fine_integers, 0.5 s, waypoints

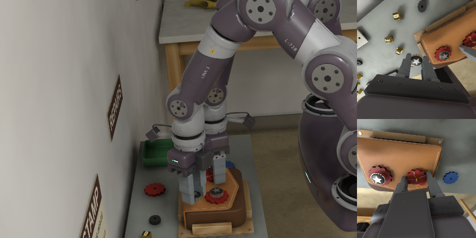R 348 -106 73, 1 -1 -100, 28 -96 1, 52. L 397 59 126, 0 0 -100, -61 -79 0, 29. Base. Camera 333 1141 857, 7 -89 -45, -100 -3 -9
34812,-10585,7347,31032,4445,144,5156,39655,5905,12597,-29684,10207,-17,2925,0,0,0

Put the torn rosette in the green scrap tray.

35420,-11621,11442,31138,3940,64,4560,39643,5895,12613,-29682,10206,-17,1944,6,2,1
